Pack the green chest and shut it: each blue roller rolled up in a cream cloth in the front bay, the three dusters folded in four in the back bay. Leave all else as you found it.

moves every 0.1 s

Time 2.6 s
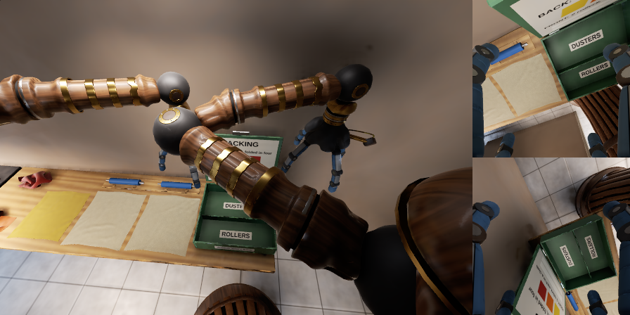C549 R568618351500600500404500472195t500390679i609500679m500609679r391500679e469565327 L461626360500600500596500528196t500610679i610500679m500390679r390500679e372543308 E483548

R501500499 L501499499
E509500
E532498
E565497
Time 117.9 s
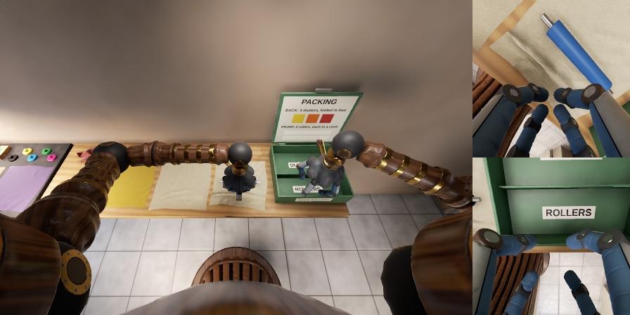C557 R580671330500600503570503429069t500455679i545500679m500544678r455500679e663599265 L504691334500600500501500600020t500519679i520500679m500480679r481500679e400620329 E500556

L499499499
hold
hold
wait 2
R498499499
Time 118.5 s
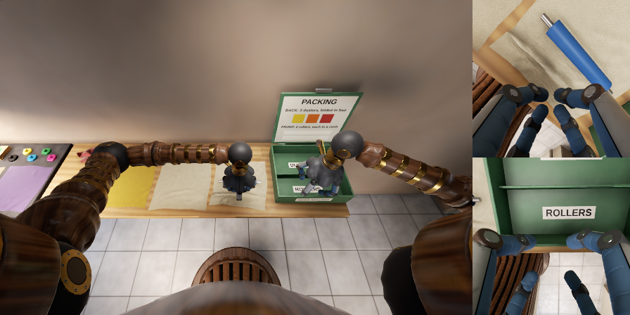C557 R580671330500600503570502428070t500455679i545500679m500544678r455500679e663599266 L504691333500600500500500600020t500519679i520500679m500480679r481500679e400620329 E500556

hold
hold
hold
Lt500505502i507500503m500495502r493500503
Lt500526508i538500510m500474507r463500510
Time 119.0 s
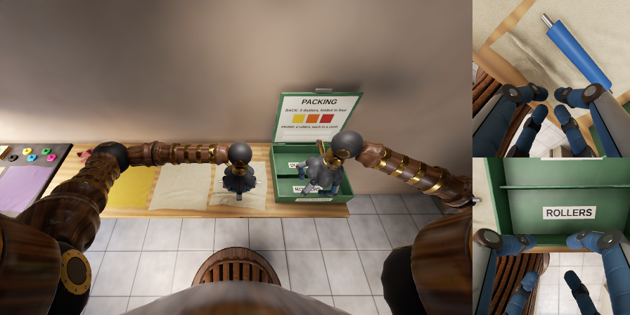C557 R580671330500600503570502428070t500455679i545500679m500544678r455500679e663599266 L504691333500600500500500600025t500522680i523500680m500478680r477500680e400620329 E500556

Lt500556509i580500504m500442508r427500506
Lt500568502i604500485m500423500r391501481
Lt500563492i588500472r410501472
Lt500536492i548500477m500460491
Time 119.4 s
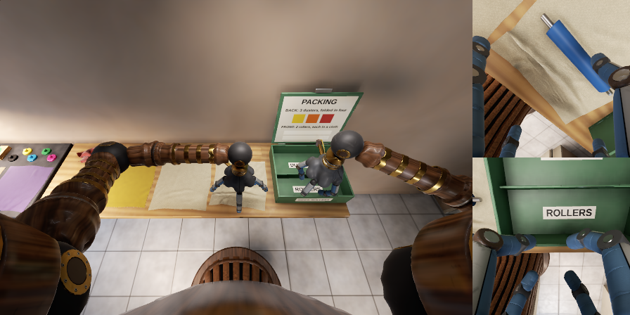C557 R580671330500600503570502428070t500455679i545500679m500544678r455500679e663599266 L504691333500600500500500600177t500599682i630500670m500403684r369500669e400620329 E500556

Lt500519494i519500487m500482494r480500486
Li511500491r491500492
hold
Lt500500499
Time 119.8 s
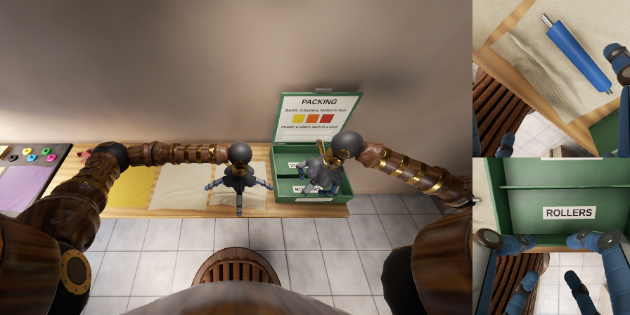C557 R580671330500600503570502428070t500455679i545500679m500544678r455500679e663599266 L504691333500600500500500600196t500610679i645500659m500390679r355500658e400620329 E500556

hold
L499500499t500496501m500502501
Lt500491502i497500503m500511503r501500502
L499501499t500495501i501500500m500505500r499500500
L499501499
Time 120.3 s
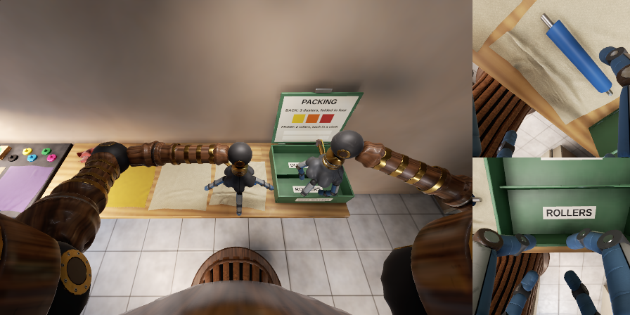C557 R580671330500600503570502428070t500455679i545500679m500544678r455500679e663599266 L504691334500600500500500600186t500603680i645500659m500398681r354500657e400620329 E500556

L499501499t500499499m500499498
L499501499m500501499
L499501499t500497499m500503499
L499502499t500497500m500504500
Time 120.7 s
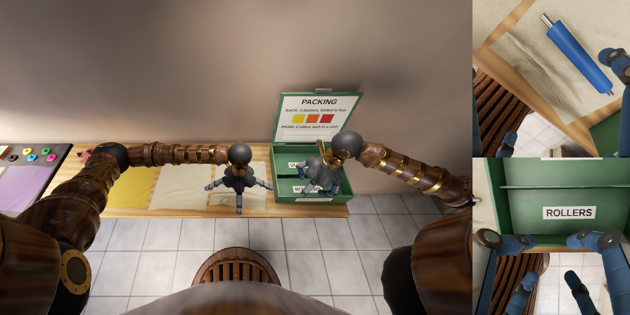C557 R580671330500600503570502428070t500455679i545500679m500544678r455500679e663599266 L504692334500600500500500600184t500601679i645500658m500398679r354500657e400620329 E500556

L499502499t500496500m500504500
L500502499m500504500
L500502499t500497500m500504500
L499502499t500498500m500504500
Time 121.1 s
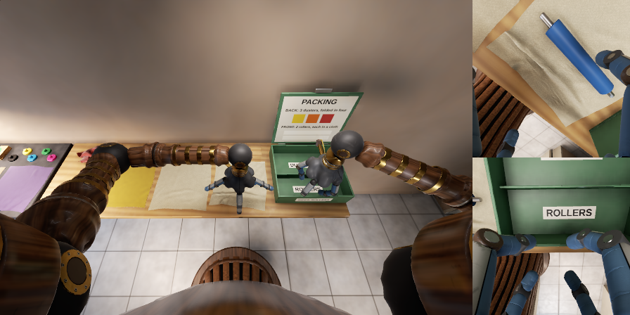C557 R580671330500600503570502428070t500455679i545500679m500544678r455500679e663599266 L504693334500600500500500600174t500597679i645500658m500403679r354500657e400620329 E500556

L499502499t500498500m500504500
L499502499t500497500m500504500
L499502499t500497500m500504500
L499503499t500497500m500505500
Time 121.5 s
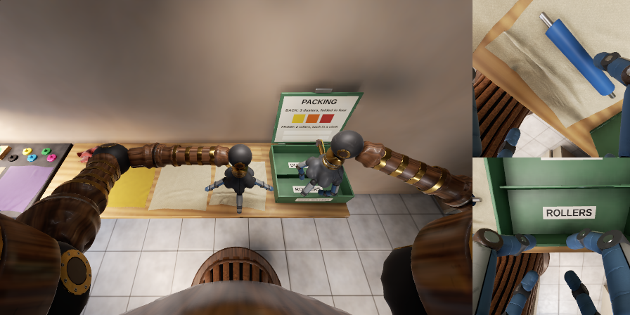C557 R580671330500600503570502428070t500455679i545500679m500544678r455500679e663599266 L504694334500600500500500600166t500593679i645500658m500408679r354500657e400621328 E500556

L499503499t500493500m500505500
L498503499t500497500m500505500
L498502499t500493500m500505500
L499502499t500497500m500505500
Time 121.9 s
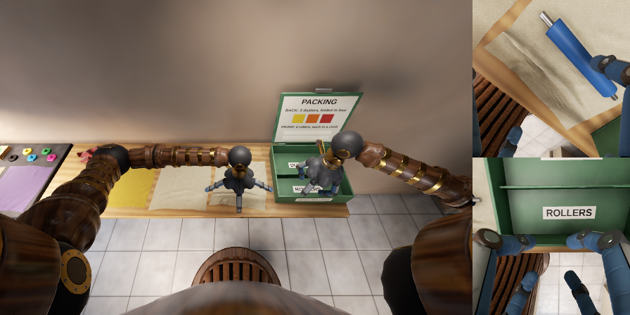C557 R580671330500600503570502428070t500455679i545500679m500544678r455500679e663599266 L504696333500600499500501600155t500588679i645500658m500414679r354500657e400621328 E500556

L500503500t500494500m500505500
L499503500t500497500m500505500
L499503499t500494500m500505500
L499502499t500498500m500505500
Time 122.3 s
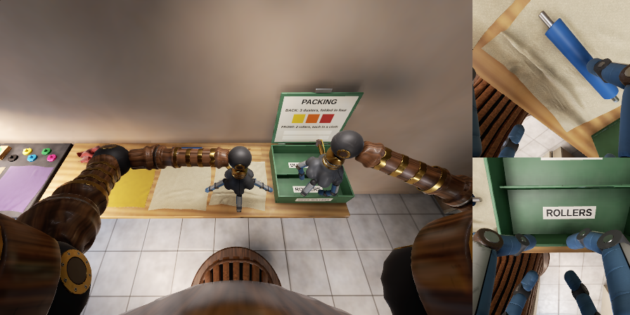C557 R580671330500600503570502428070t500455679i545500679m500544678r455500679e663599266 L504697334500600500500500600143t500582679i645500658m500419679r354500657e400622328 E500556

L499502499t500494500m500505500
L499503499t500498500m500505500
L499503499t500493500m500505500
L499503499t500498500m500505500e501504498
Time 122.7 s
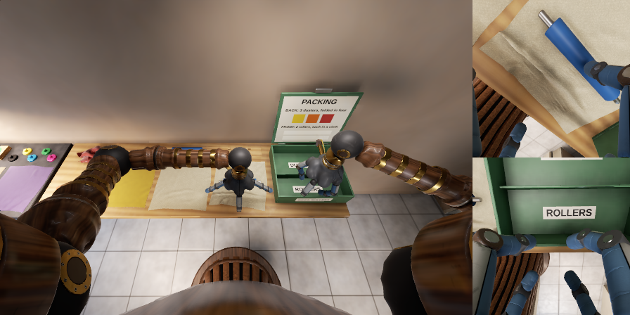C557 R580671330500600503570502428070t500455679i545500679m500544678r455500679e663599266 L504699334500600500500500600133t500577679i645500658m500425679r354500657e400622327 E500556

L499503499i500500499m500506500r501500501e501504497
L499503499t500499500i501500499m500502500
L499502499t500493500m500505500
L499503499t500499500m500502500
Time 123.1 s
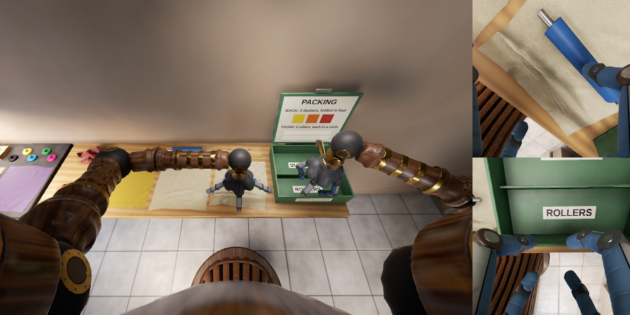C557 R580671330500600503570502428070t500455679i545500679m500544678r455500679e663599266 L504700334500600500500500600124t500573679i643500660m500430679r354500658e400624326 E500556

L499503499t500495499i501500499m500509499r501500501
L499503499t500497500i502500498m500504500r500500499
L499502499t500490500m500505500
L499502499t500499500m500501500
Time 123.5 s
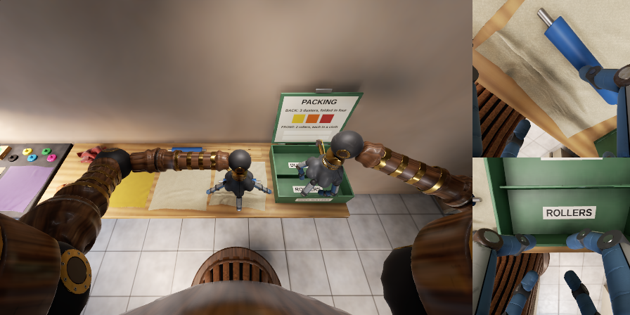C557 R580671330500600503570502428070t500455679i545500679m500544678r455500679e663599266 L504702334500600500500500600112t500567679i643500661m500436679r357500661e400624326 E500556

L499502500t500495499i502500498m500509499r498500498
L499502500t500498500i503500497m500502500r495500496
L500502499t500491500m500504500
Lt500496501m500504501
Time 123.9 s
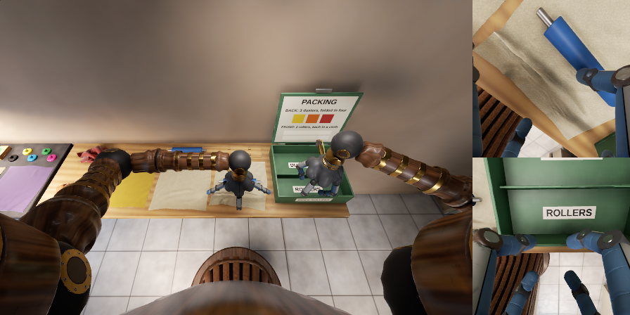C557 R580671330500600503570502428070t500455679i545500679m500544678r455500679e663599266 L504703334500600500500500600102t500562679i642500661m500440678r357500661e401625326 E500556

L499501499t500492500
L499502499m500504500
L499502499t500495500m500505500
L499501499t500495500m500505500
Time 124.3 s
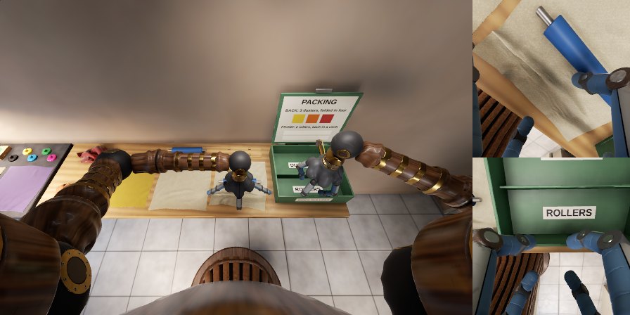C557 R580671330500600503570502428070t500455679i545500679m500544678r455500679e663599266 L504704334500600500500500600090t500554679i642500661m500445679r356500659e401625326 E500556

L499501499t500495500m500505500
Lt500495500m500505500
L499500499t500495500m500505500
L499501499t500495500m500505500
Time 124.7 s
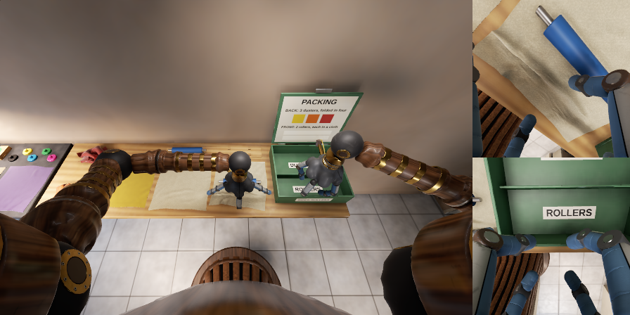C557 R580671330500600503570502428070t500455679i545500679m500544678r455500679e663599266 L504704334500600500500500600077t500548679i642500661m500451679r356500659e401625326 E500556

Lt500496500m500505500
Lt500496499i503500497m500506499r499500499
Lt500499500i504500496m500502500r498500498
Lt500496499i503500497m500506499r499500499
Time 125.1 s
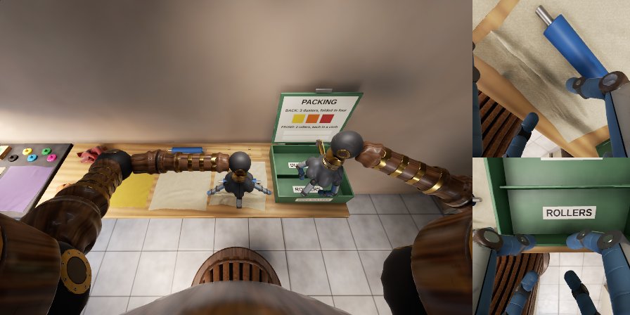C557 R580671330500600503570502428070t500455679i545500679m500544678r455500679e663599266 L504705334500600500500500600067t500544678i641500662m500457678r356500659e401625325 E500556

Lt500500501i505500496m500499500r497500497
hold
Lm500497501
Lt500501500
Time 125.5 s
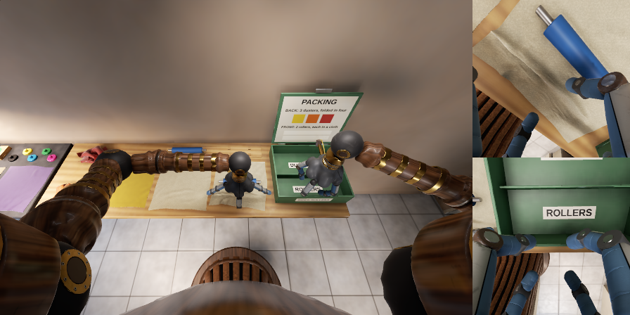C557 R580671330500600503570502428070t500455679i545500679m500544678r455500679e663599266 L504705334500600500500500600068t500544679i644500659m500456679r356500659e401625325 E500556

hold
L499501500
L499504500
L499507499i502500498
L499509499
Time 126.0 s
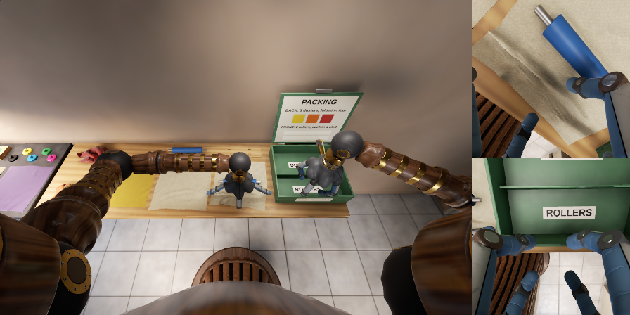C557 R580671330500600503570502428070t500455679i545500679m500544678r455500679e663599266 L504707334500600499500501600069t500544679i644500659m500456679r356500659e401626325 E500556

L499509499
L499509499i503500497
L499508500t500499500m500501500
L499505500
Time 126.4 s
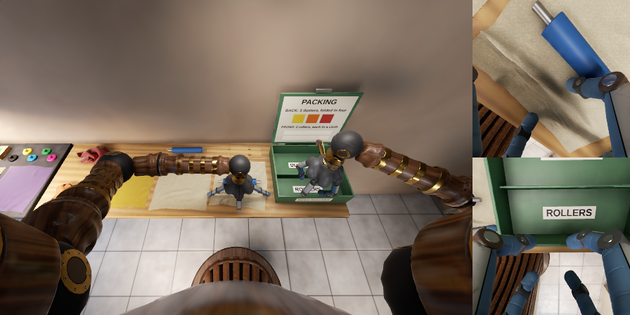C557 R580671330500600503570502428070t500455679i545500679m500544678r455500679e663599266 L504711334500600500500500600069t500544679i644500660m500456679r356500659e401627324 E500556

L500503499
Li502500498r498500498
L499502499t500496499i501500499m499506498r499500499
L499502500500501500500t500492497i498500502m499511496r502500502
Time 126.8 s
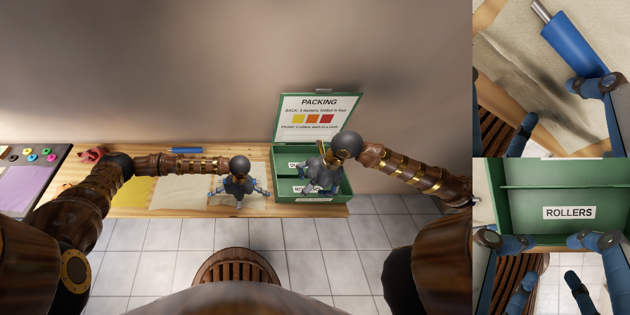C557 R580671330500600503570502428070t500455679i545500679m500544678r455500679e663599266 L504711335500600500500500600065t500542679i643500660m500458678r357500660e401627325 E500556

Lt500490497i494500505m500514496r506500505
Lt500494498i492500507m500509497r509500507
Lt500505502i505500495m500492503r495500495
Li506500495m500490504r493500493
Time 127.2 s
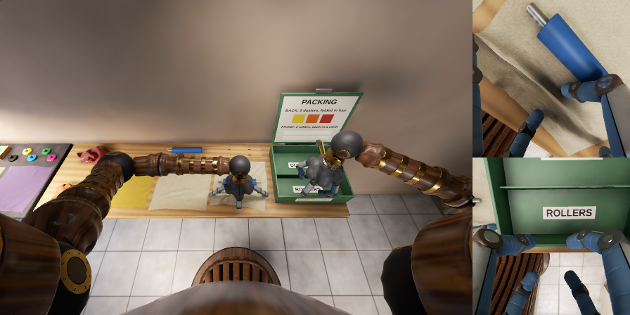C557 R580671330500600503570502428070t500455679i545500679m500544678r455500679e663599266 L504712335500600500501500600048t500535676i637500665m500468675r363500665e401627324 E500556

L499499499t500508504i510500492r491500492
Lt500502501i506500494m500500501r496500497
L499501501t500495498i501500499m500509497r502500502
Lt500489496i496500504m500517494r508500506
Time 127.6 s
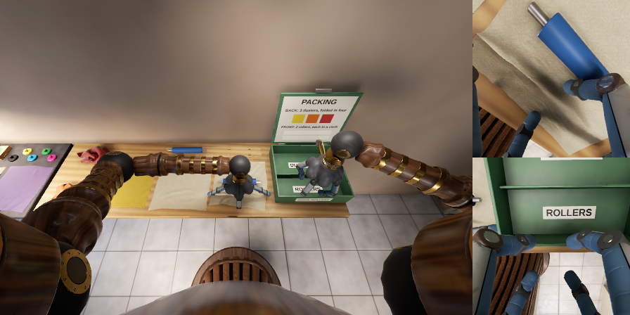C557 R580671330500600503570502428070t500455679i545500679m500544678r455500679e663599266 L504711335500600500501500600055t500538678i642500661m500463678r354500658e401627325 E500556

L499501501t500487495i494500505m500520492r507500506
Lt500489496i492500506m500515494r508500506
L499499501t500507504i507500494m500488506r494500495
Lt500509506i507500494m500484508
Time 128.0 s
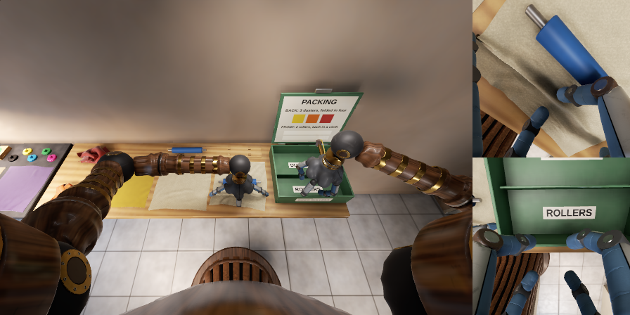C557 R580671330500600503570502428070t500455679i545500679m500544678r455500679e663599266 L504712335500600500501500600028t500527674i637500666m500480672r362500664e402627325 E500556

L499499501i508500493
L499500501t500503502i504500496m500496502
L499501502t500502502m500499501
L499501502t500499500i501500499m500502499
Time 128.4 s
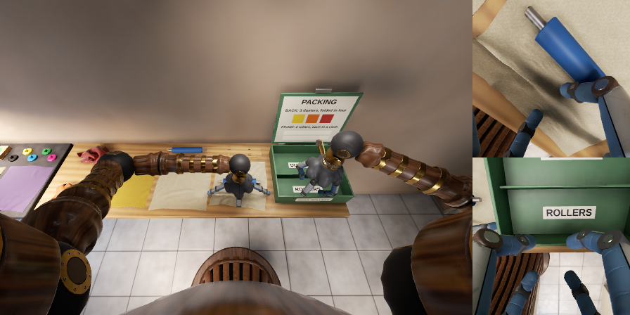C557 R580671330500600503570502428070t500455679i545500679m500544678r455500679e663599266 L504711336500600500501500600047t500532678i645500658m500466679r355500658e402626325 E500556

L499501502t500494498i496500504m500510496r504500504
L499501502t500490495i492500506m500517492r507500506
Lt500488494i492500506m500519491r508500506
L499500501t500491496i492500506m500514494r508500506
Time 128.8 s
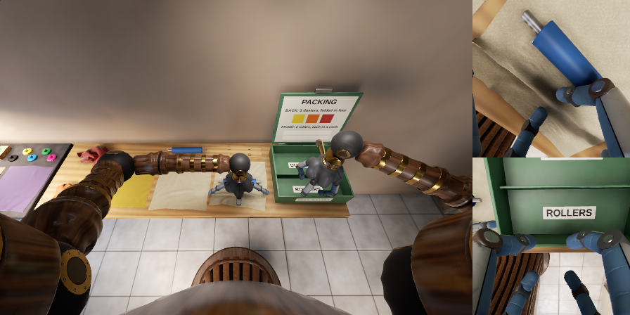C557 R580671330500600503570502428070t500455679i545500679m500544678r455500679e663599266 L504712337500600500501500600022t500522674i638500664m500481672r361500663e402626325 E500556

L499499501i492500506r508500506
L499499501t500511507i509500493m500486509r491500493
L500499501t500510506i510500492m500487508r490500492
L500499501t500503502i505500496m500496503r496500497
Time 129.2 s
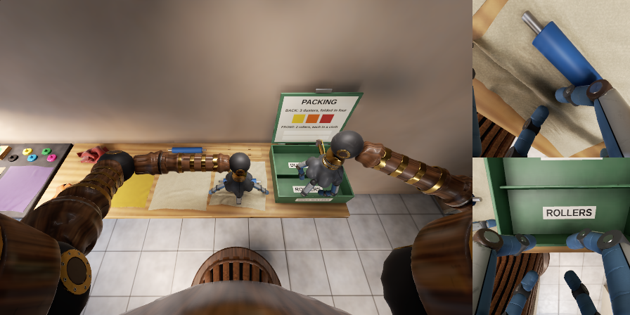C557 R580671330500600503570502428070t500455679i545500679m500544678r455500679e663599266 L504711338500600500501500600028t500525677i641500661m500478676r358500661e402626325 E500556

L499500502t500503502i505500496m500495503r496500496
Lt500501502m500497502
L499500501
Lt500499501m500501500
